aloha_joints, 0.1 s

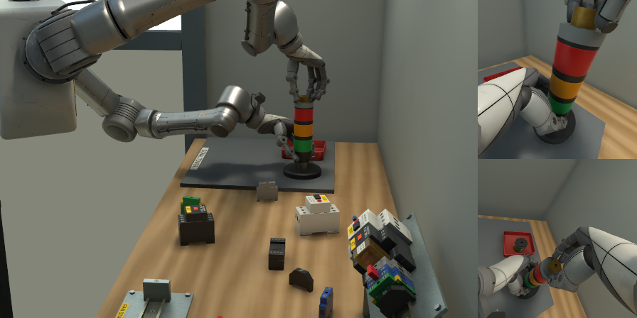R joints 109 46 -116 104 63 -41 86, 725 -73 228, -1 -1 -100, 98 20 -1, 35, tips 14 25 134, 25 76 135, 7 76 135, -11 77 131. L joints 39 13 -47 88 4 -57 100, 726 -72 65, 22 -66 -72, -94 -33 1, 40, tips 14 -23 133, 25 -79 135, 7 -80 135, -11 -73 132. Torso joints 742. Base. Camera -207 -1614 656, 41 85 -32, 90 -44 -1
[0.674, 0.224, -0.826, 1.528, 0.076, -0.989, 1.747, 0.39, 0.014, -0.023, 0.133, 0.025, -0.079, 0.135, 0.007, -0.080, 0.135, -0.011, -0.073, 0.132, 1.903, 0.797, -2.032, 1.808, 1.103, -0.723, 1.509, 0.33, 0.014, 0.025, 0.134, 0.025, 0.076, 0.135, 0.007, 0.076, 0.135, -0.011, 0.077, 0.131, 0.742, 0.000, 0.000, 0.000]

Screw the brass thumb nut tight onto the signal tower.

[0.670, 0.221, -0.831, 1.517, 0.063, -0.981, 1.748, 0.24, 0.014, -0.061, 0.120, 0.023, -0.053, 0.127, 0.007, -0.064, 0.130, -0.011, -0.073, 0.132, 1.907, 0.830, -2.063, 1.775, 1.225, -0.482, 1.123, 0.34, 0.014, 0.024, 0.134, 0.025, 0.076, 0.135, 0.007, 0.076, 0.135, -0.011, 0.076, 0.131, 0.742, 0.000, 0.000, 0.000]
